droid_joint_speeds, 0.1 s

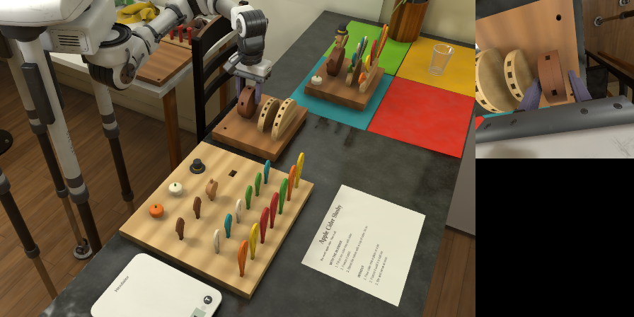R joints -64 102 71 121 70 99 52, 627 6 100, 0 0 -100, -92 38 0, 47. Torso joints 687. Base. Camera 691 -1056 844, -6 73 -68, 99 10 2

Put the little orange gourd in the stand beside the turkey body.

[0.08, 0.12, -0.15, -0.06, -0.18, 0.07, -0.09, 0.57, -0.001, 0.000, 0.000, 0.00]
